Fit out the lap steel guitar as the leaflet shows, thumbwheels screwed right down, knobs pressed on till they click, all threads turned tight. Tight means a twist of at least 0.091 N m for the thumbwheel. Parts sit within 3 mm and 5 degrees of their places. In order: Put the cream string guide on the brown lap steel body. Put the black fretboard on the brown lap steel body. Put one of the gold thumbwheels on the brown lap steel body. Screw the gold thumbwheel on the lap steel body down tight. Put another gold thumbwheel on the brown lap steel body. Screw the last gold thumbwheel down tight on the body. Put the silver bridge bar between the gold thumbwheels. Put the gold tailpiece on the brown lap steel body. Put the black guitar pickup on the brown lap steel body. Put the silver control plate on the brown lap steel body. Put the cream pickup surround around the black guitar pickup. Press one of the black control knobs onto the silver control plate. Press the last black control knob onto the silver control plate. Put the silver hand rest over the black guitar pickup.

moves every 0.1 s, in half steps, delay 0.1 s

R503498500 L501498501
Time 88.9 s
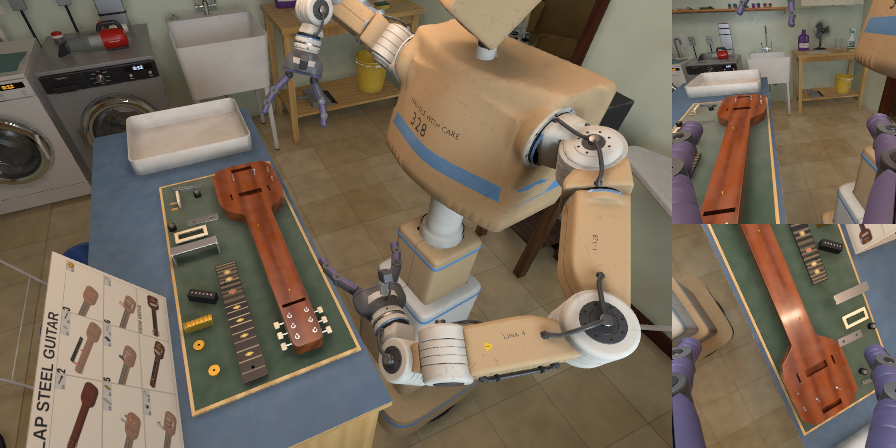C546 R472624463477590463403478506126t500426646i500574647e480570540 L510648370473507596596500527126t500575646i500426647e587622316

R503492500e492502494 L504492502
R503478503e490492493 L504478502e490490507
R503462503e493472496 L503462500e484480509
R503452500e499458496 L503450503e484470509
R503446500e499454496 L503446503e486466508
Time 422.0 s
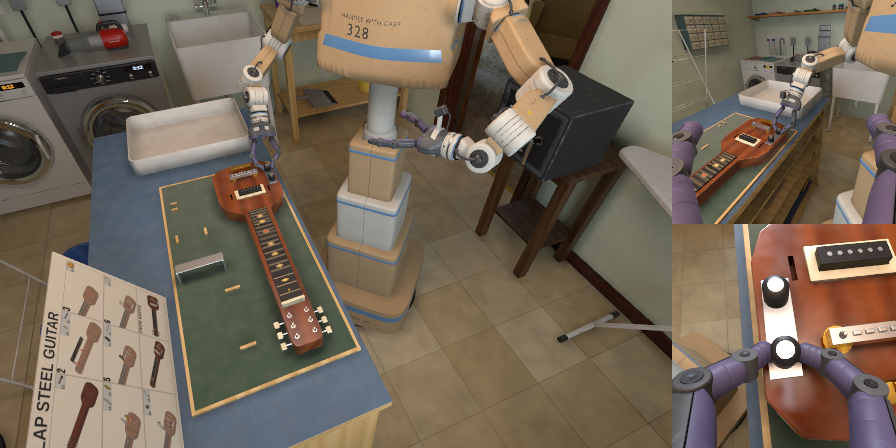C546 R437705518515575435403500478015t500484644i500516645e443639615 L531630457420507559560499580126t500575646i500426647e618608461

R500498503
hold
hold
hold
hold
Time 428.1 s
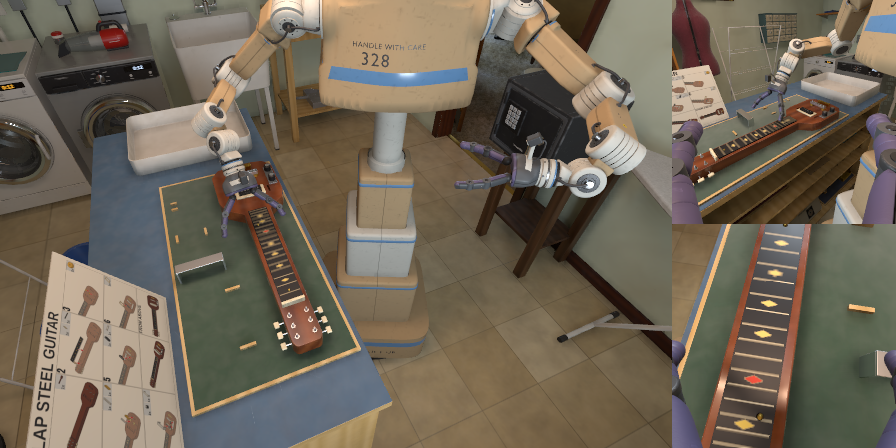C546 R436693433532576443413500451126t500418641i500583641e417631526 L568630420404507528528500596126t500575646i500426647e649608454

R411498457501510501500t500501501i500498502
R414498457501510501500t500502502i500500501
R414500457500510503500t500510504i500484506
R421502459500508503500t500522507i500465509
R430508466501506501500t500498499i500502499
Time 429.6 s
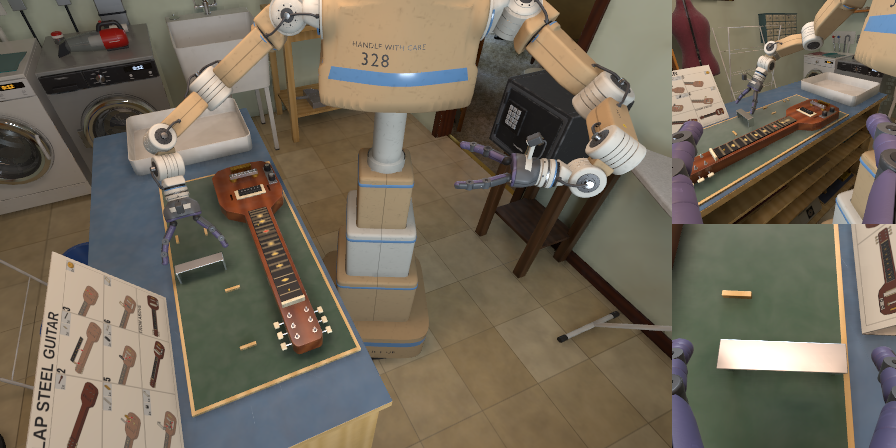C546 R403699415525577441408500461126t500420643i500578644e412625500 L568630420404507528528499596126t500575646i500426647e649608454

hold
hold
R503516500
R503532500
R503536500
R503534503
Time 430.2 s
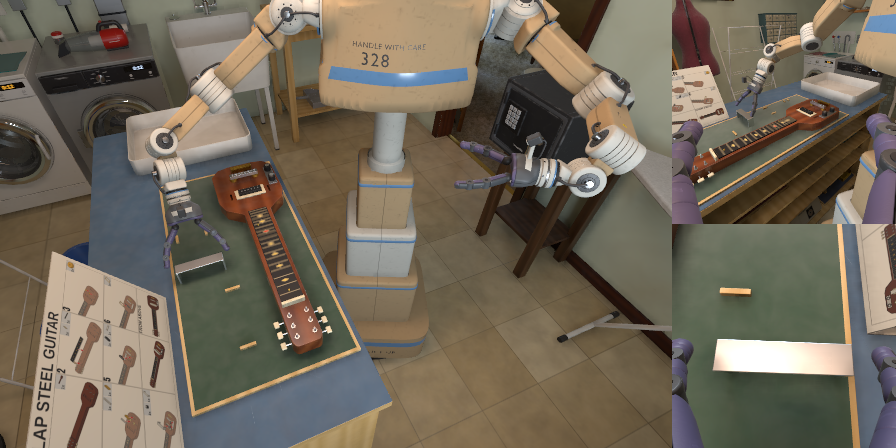C546 R403704415525576441408500461126t500420643i500578644e414626496 L568630420404507528528499596126t500575646i500426647e649608454

R503526503
R503516503
R501506504
hold
hold
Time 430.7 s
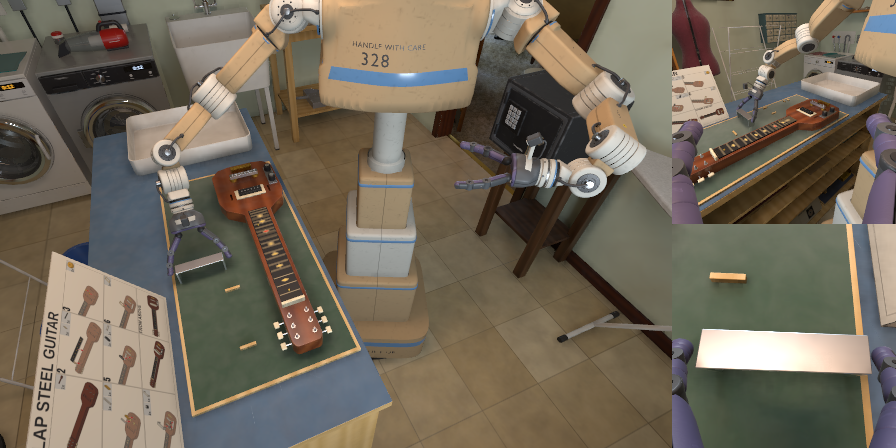C546 R403710415525576441408500461126t500420643i500578644e416627492 L568630420404507528528500596126t500575646i500426647e649608454

Rt500508502i500496502
Rt500509502
R504496502t500507502i500496502
Rt500501501i500497501
Rt500495499i500493501
Rt500497500i500497501
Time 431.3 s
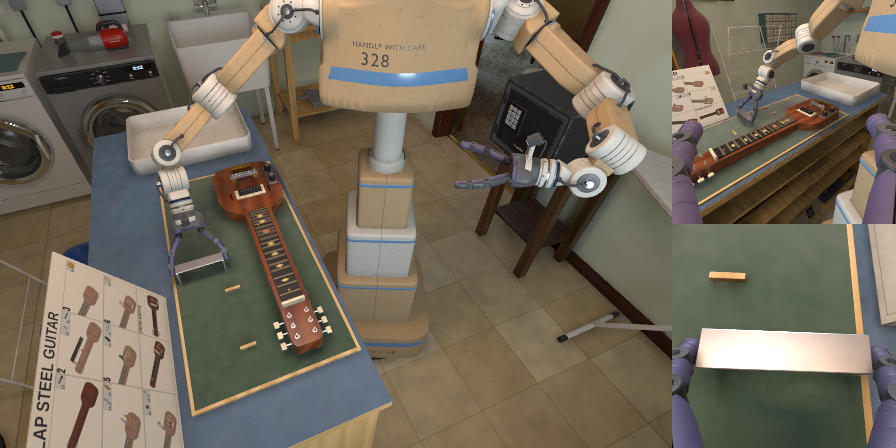C546 R403710415525577441408500461126t500427646i500574646e416627492 L568630420404507528528500596126t500575646i500426647e649608454

Rt500510503i500486504
Rt500522505i500473506
Rt500528505i500461505
Ri500460505
Rt500523505
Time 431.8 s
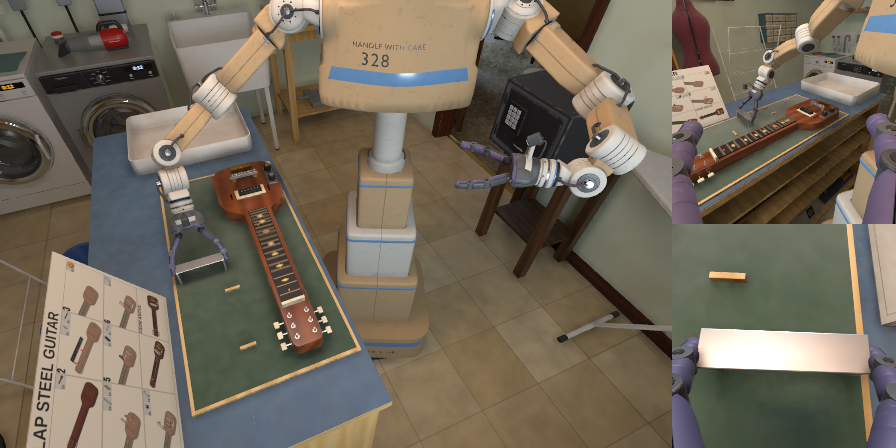C546 R403710415525576441408500461124t500430647i500570647e416627492 L568630420404507528528500596126t500575646i500426647e649608454

Ri500461505
hold
R503494503
R503488503
R503478503
R503462503
R503446503
R503428503
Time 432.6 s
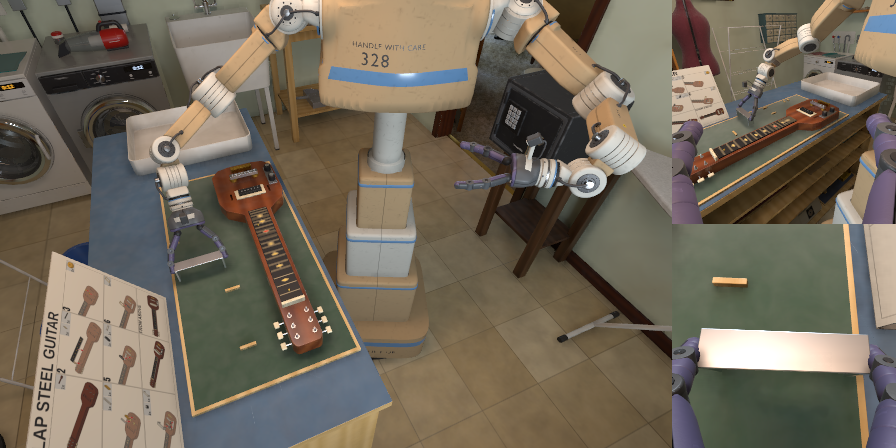C546 R403705415525577441408500461124t500430647i500570647e414626498 L568630420404507528528500596126t500575646i500426647e649608454

R503420503
R503422503
R503436503
R503460503
hold
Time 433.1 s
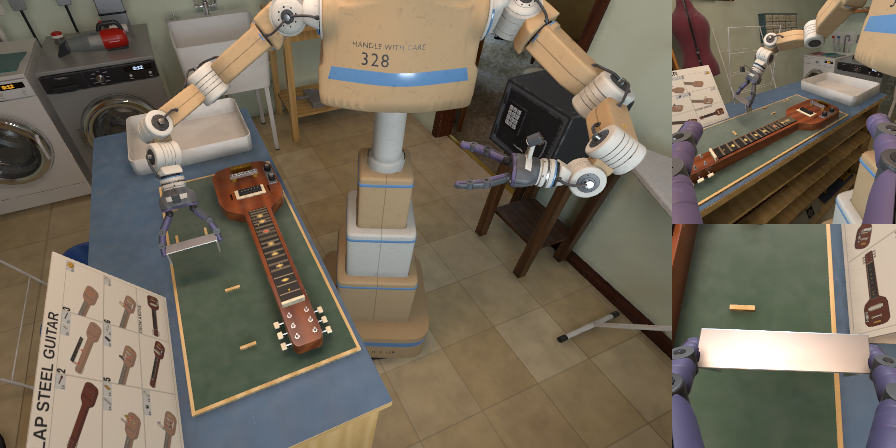C546 R403687415524577441408500461124t500430647i500570647e409622504 L568630420404507528528500596126t500575646i500426647e649608454

hold
hold
B501501498
B505505492
B510511483
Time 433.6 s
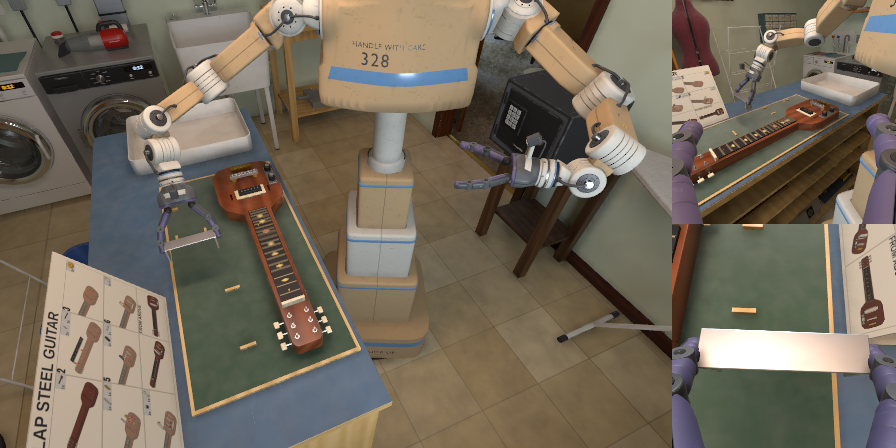C546 R403687416524576440407500462124t500430647i500570647e410622505 L567630419405507529529500596126t500575646i500426647e649608452

B514516473
B519521463
B524526456
B529531448
B533534441
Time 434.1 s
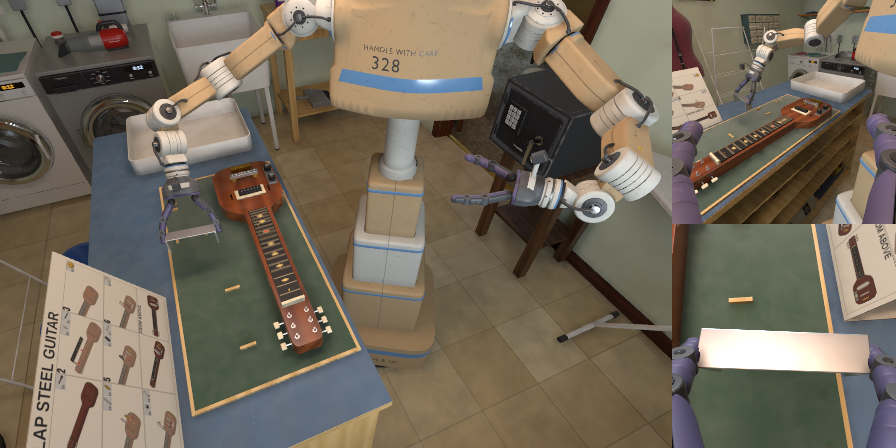C546 R401687424516576437403500476124t500430647i500570647e421622511 L565630404410507543543500590126t500575646i500426647e650608424

B537537435
B540541428
B542543425
B545546420
B545545419
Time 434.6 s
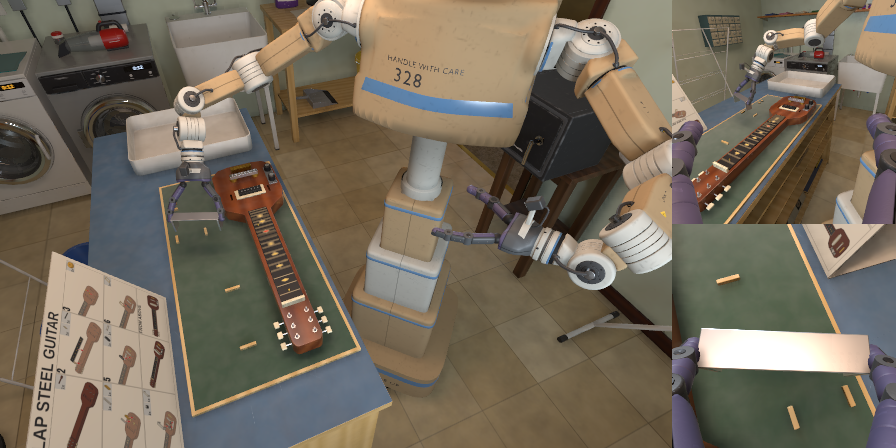C546 R402687441498576436400500503124t500430647i500570647e444622519 L554630377425507565566500576126t500575646i500426647e641608374

B546546418
B548547417
B546546419
Rt500523504i500460505 B544544422
R503496503 B542543425
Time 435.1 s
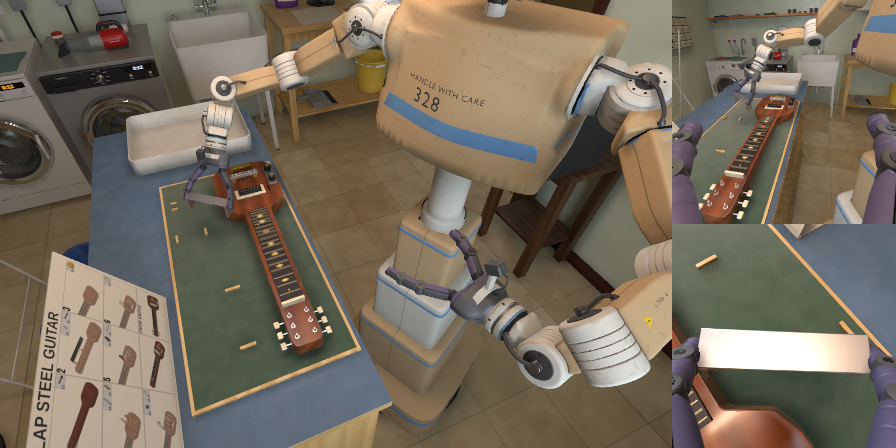C546 R407687458479577439405500533124t500430647i500570647e471622521 L533630352448507585585499552126t500575646i500426647e615608323

B539540430
B536537435
B534534440
B530531447
B524526456
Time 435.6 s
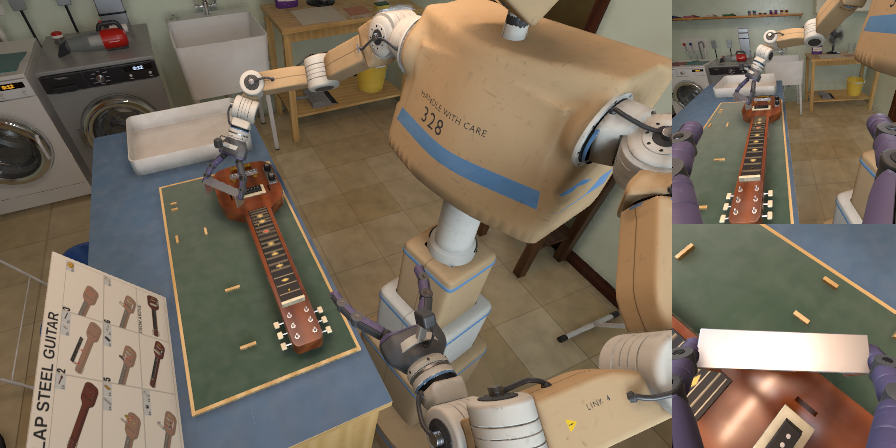C546 R414687470466577446416500554123t500429646i500570647e491622516 L512630337469507595595499531126t500575646i500426647e586608290

B519521464
B514515473
B509510483
hold
hold
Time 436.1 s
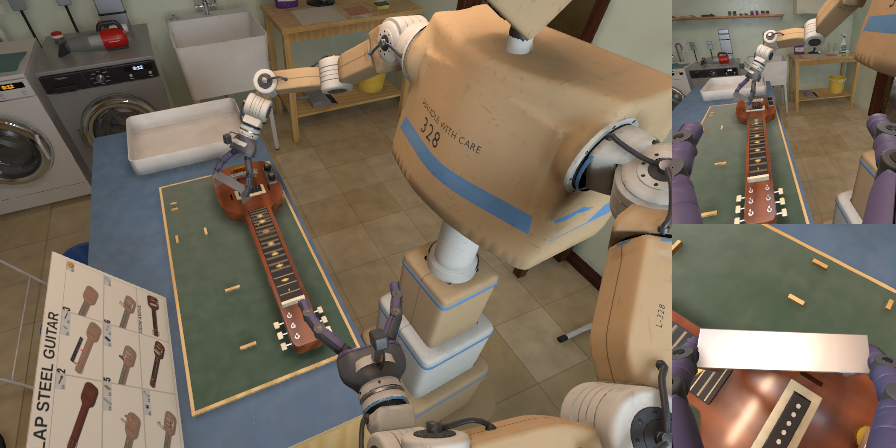C546 R418687474461577449421500561123t500429646i500570647e499622513 L504630333477507597597499523126t500575646i500426647e574609280

hold
hold
hold
hold
hold
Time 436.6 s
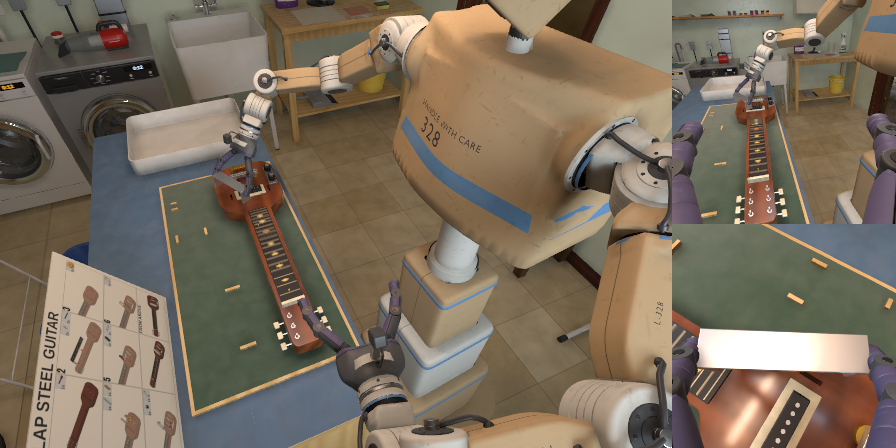C546 R418687474461577449420500561123t500429646i500570647e498622513 L504630334477507597597499523126t500575646i500426647e574608280

hold
R508496503499516501500
R512496508499532501500
R515496508499538501500
R514496506498538504500
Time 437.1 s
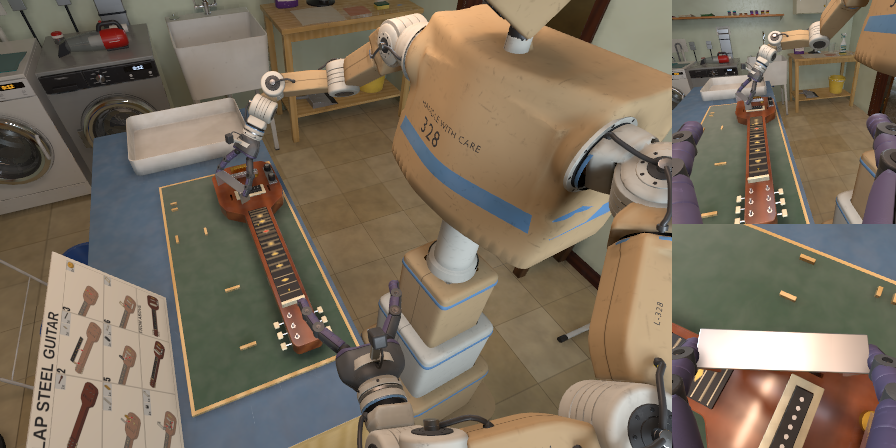C546 R419687476452576456433500574123t500429646i500569647e506627515 L504630334477507597597500523126t500575646i500426647e574608280

R511498506498538504500
R511498506500538503500
R510496505499538501500
R510496505498538504500
R510498505498538504500
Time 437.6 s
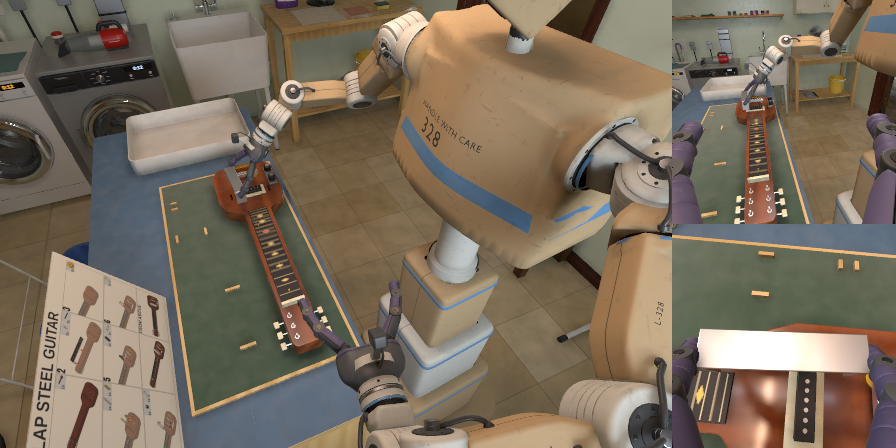C546 R421687478438574475462500593123t500429646i500569647e518635512 L504630334477507597597499523126t500575646i500426647e573608280

R511498503500538503500
R511498503500538503500
R508498503500538503500
R507498504501538504500e514520474
R508498503501538504500e508516479
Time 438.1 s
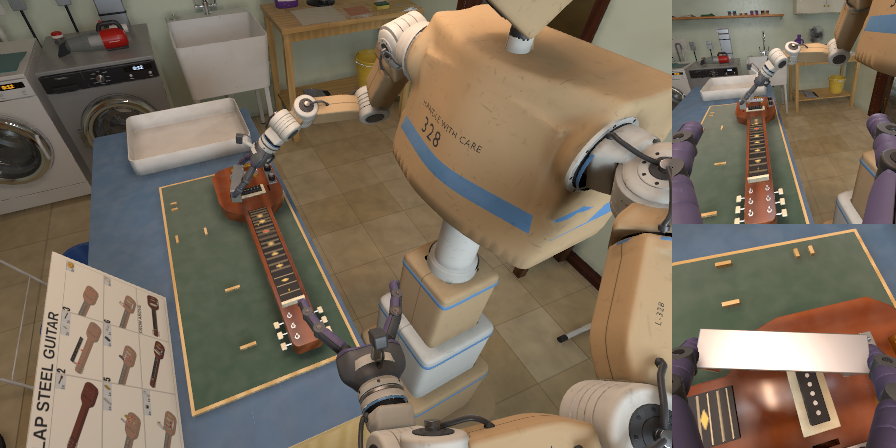C546 R422687480431573497496500600123t500429646i500569647e525642506 L504630334477507597597500523126t500575646i500426647e573608280

R508498503501538504500e499510484
R507498502500538503500e486502491
R507498502501538501500
R507500504503538503500
R505500506503538503500
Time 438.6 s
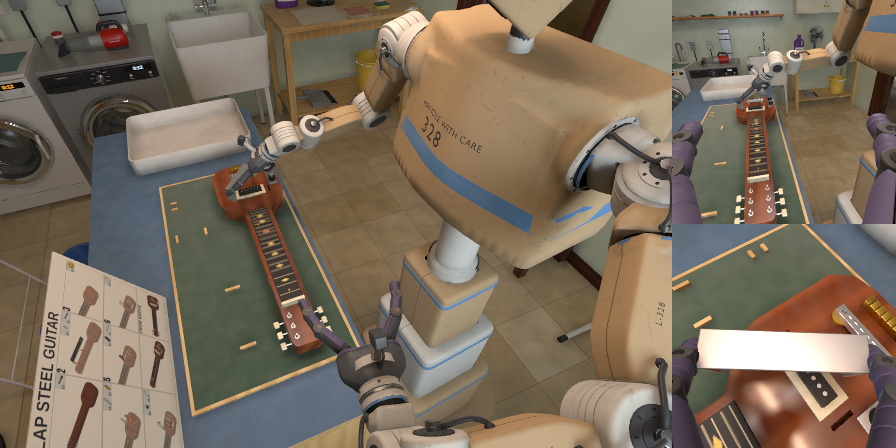C546 R424688481433571522531500595123t500429646i500569647e521642504 L504630334477507597597500523126t500575646i500426647e573608280

R505500506503538503500
R505500506503538503500
R507500507503538503500
R504498507501538501500
R504498507501538501500
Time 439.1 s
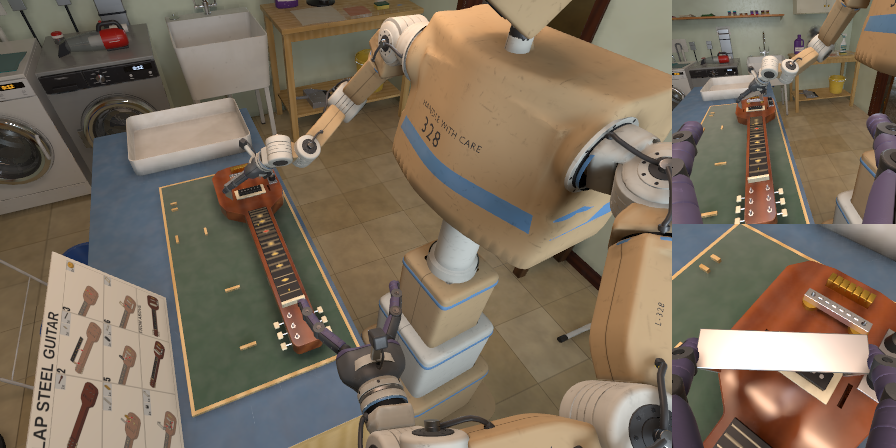C546 R425689483443570544562500579123t500429646i500569647e502635502 L504630334477507597597500523126t500575646i500426647e574608280

R505500506504538502500
R505500506504540502500
R504500504501538501500
R506504503501536501500e471506442
R507510504503536500500
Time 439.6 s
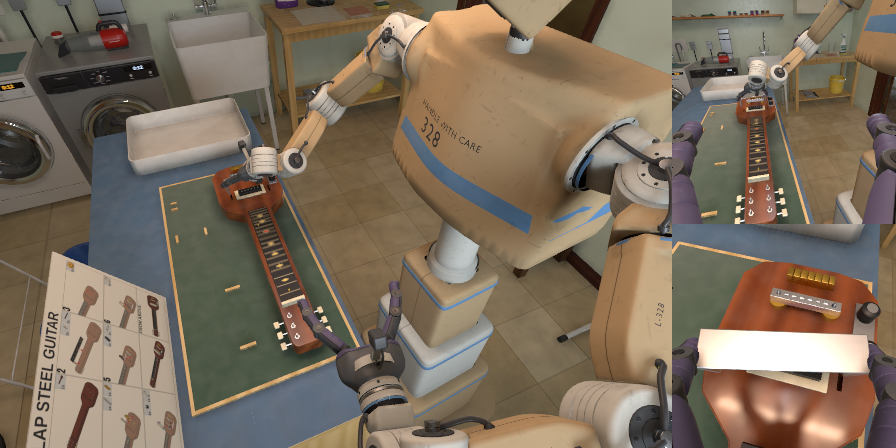C546 R427690485461567563585500553123t500429646i500569647e491633491 L504630334477507597597500523126t500575646i500426647e574608280

R505514506503532500500e487514433
R507524504500520500500e502522441
R508530503e514526451
R506520503
R506506503t500522505i500459505
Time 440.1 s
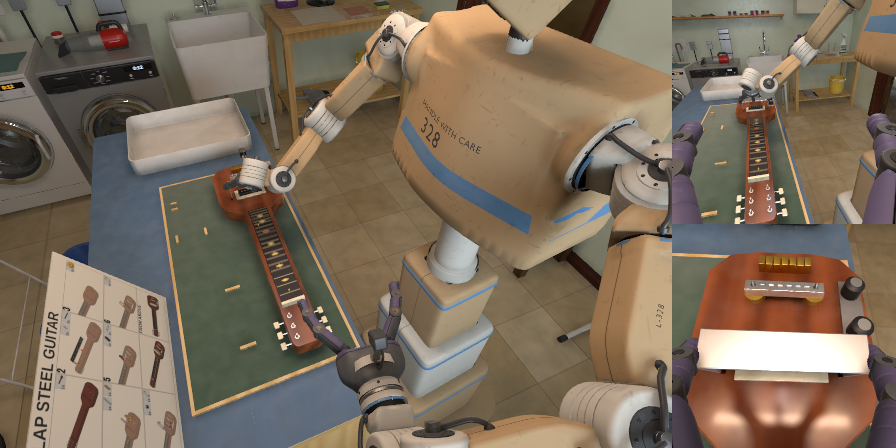C546 R428697486472567568592500538123t500429646i500569647e492638479 L504630333477507597597500523126t500575646i500426647e574609280

hold
R503496500
R500496500
R499498501
R498502504
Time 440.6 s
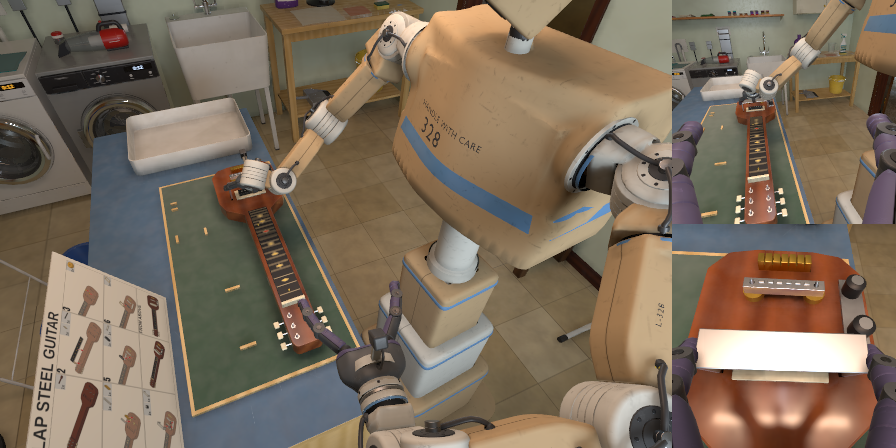C546 R427697486471567568592500539124t500428646i500569648e492638478 L504630333477507597597500523126t500575646i500426647e574608280

R500504506
R503504503
R504502502
Re502504482
hold
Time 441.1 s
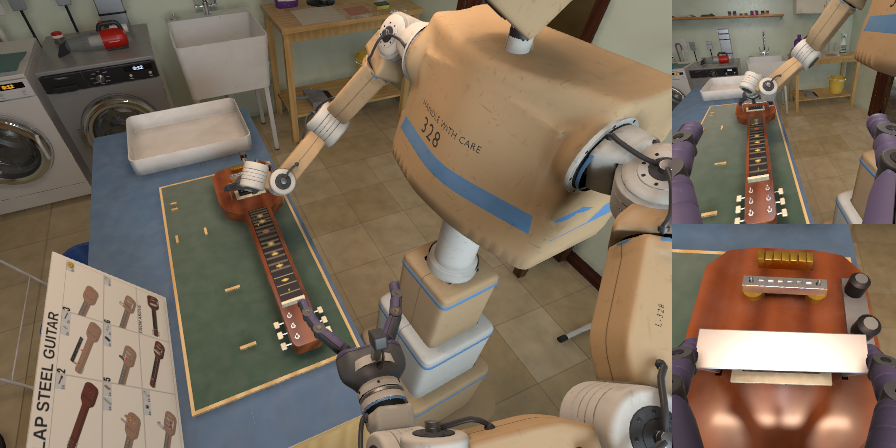C546 R427699487471567568592500539124t500428646i500569648e493640476 L504630334477507597597500523126t500575646i500426647e574608280

hold
R501498499
R499498499
R500498500
R503498500497500500500
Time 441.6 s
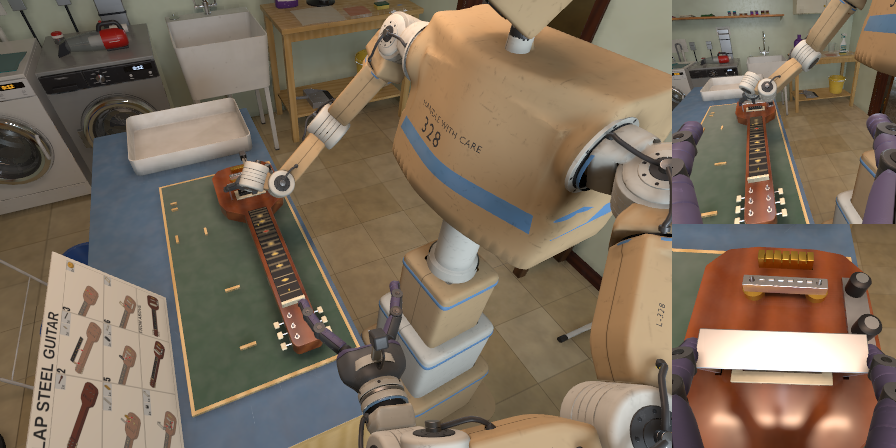C546 R427699487471567568592500539124t500429646i500569647e493640475 L504630334477507597597500523126t500575646i500426647e574608280

R503498500494500497500
R503498500493500498500
R503498500493500498500
R503498500493500498500
R501500501492500497500
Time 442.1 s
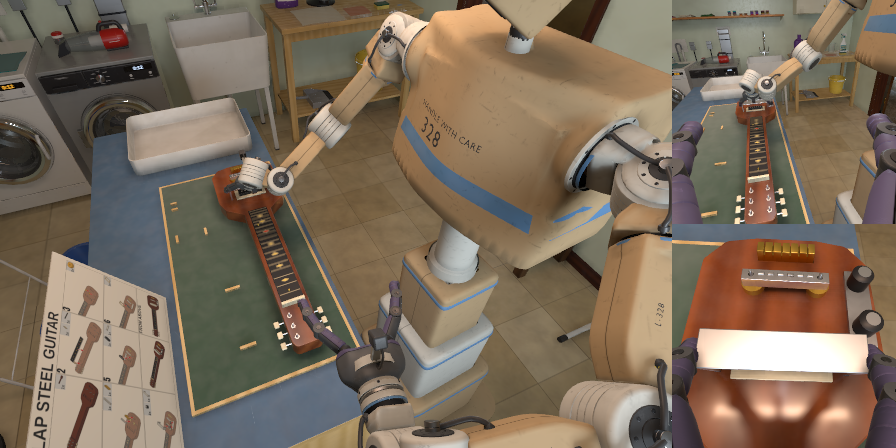C546 R427700487473572564592500539124t500428646i500569648e494640477 L504630334477507597597500523126t500575646i500426647e574608280

R500502506492500497500
R500502506492500497500
R500502506492500497500
R501502504
R501504501
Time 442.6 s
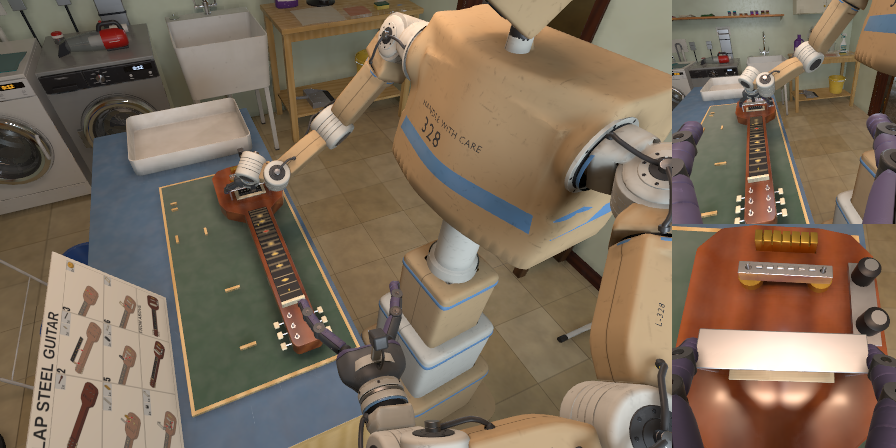C546 R427701488475576560592499539124t500428646i500569648e496641477 L504630334477507597597500523126t500575646i500426647e574608280

R503504500
R503504500
R503502500499500501500
hold
hold
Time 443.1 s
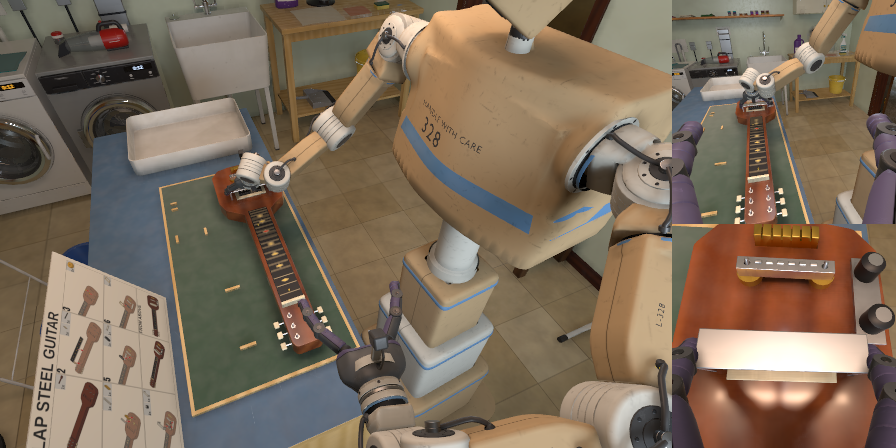C546 R427703488475577559592500539124t500428646i500569648e497642476 L504630333477507597597500523126t500575646i500426647e574608280

Rt500520505i500466505
Rt500508503i500486504
Rt500499500i500501500
Rt500497500i500502500
Rt500496499i500504499
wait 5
R501496501
R501478501
R503454503
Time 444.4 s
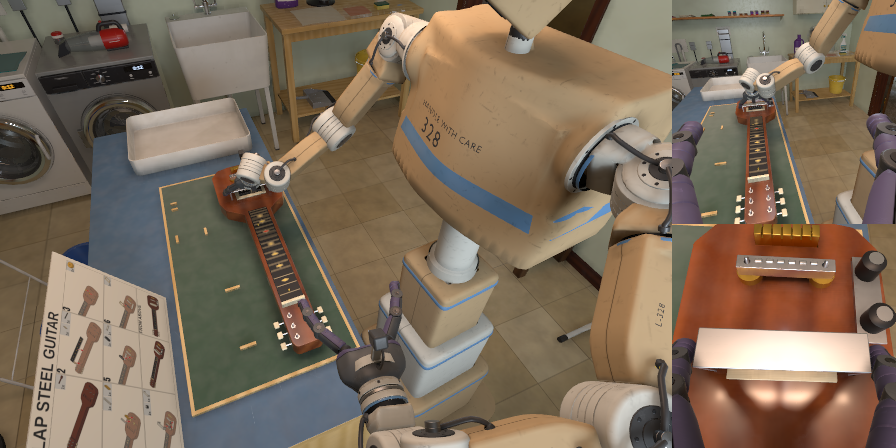C546 R427702488475577559592500539126t500423645i500574646e496642477 L504630333477507597597500523126t500575646i500426647e574608280

R504434513i500501500
R508422526t500499499i500502499
R516418540t500490493i500512492
R519420553
R521430557i500509494e502454575
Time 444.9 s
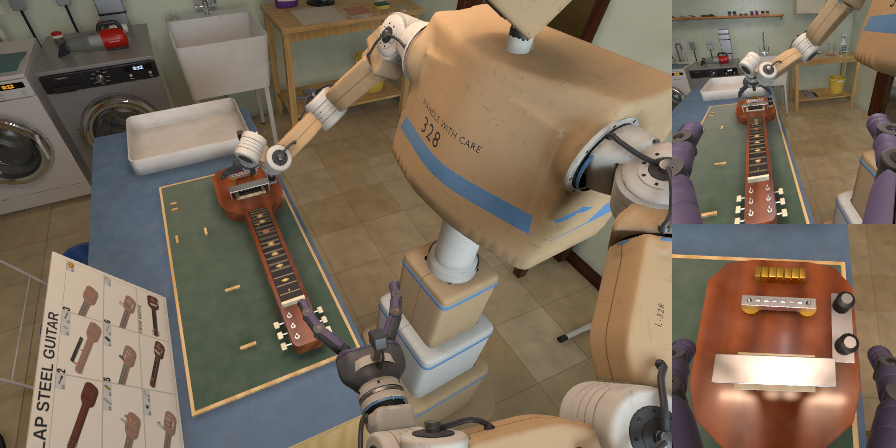C546 R429685494474576559592501539126t500417641i500580643e490629497 L504630334477507597597500523126t500575646i500426647e574608280

R521438554e512464563
R517444547e510468548
R514454539e507476534
R508472523e505488517
R505488509e500498503
